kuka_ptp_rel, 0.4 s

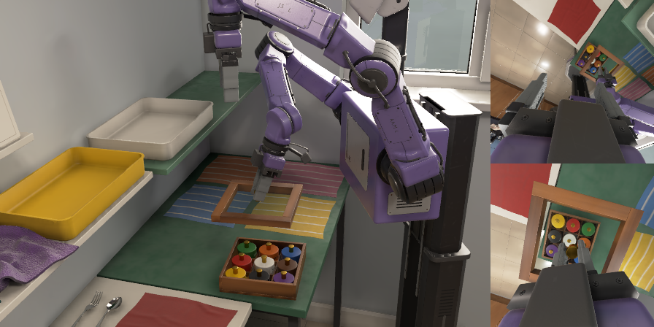R joints 129 19 71 121 -57 -81 116, 395 12 1018, 34 3 -94, 9 -100 0, 23. L joints 161 10 27 50 46 -154 81, 474 215 1371, 0 0 -100, 0 -100 0, 94. Torso joints 734. Base. Camera 557 1340 1709, -9 -91 -41, -99 11 -3

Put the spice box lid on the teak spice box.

R: PTP_REL {A1 -6.30, A2 -6.04, A3 -5.05, A4 -1.16, A5 -11.52, A6 5.81, A7 5.20}
R: GRIP(0.2)
L: PTP_REL {A1 0.06, A2 0.01, A3 0.07, A4 0.14, A5 -0.17, A6 0.17, A7 -0.06}
